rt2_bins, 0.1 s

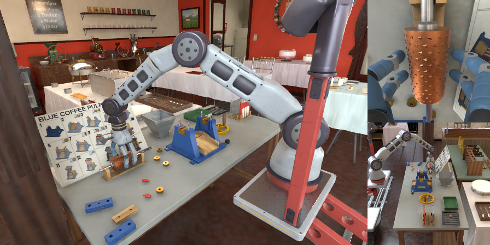R 880 326 49, -1 0 -100, 100 1 -1, 69, tips 19 -43 147, 18 42 147, -18 42 147, -18 -43 147. Base. Camera 107 699 550, 67 -64 -38, -70 -71 -3

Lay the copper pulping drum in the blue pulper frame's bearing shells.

0 128 128 128 128 128 128 114 128 129 128 128 128 128 128 128 128 128 128 128 128 128 128
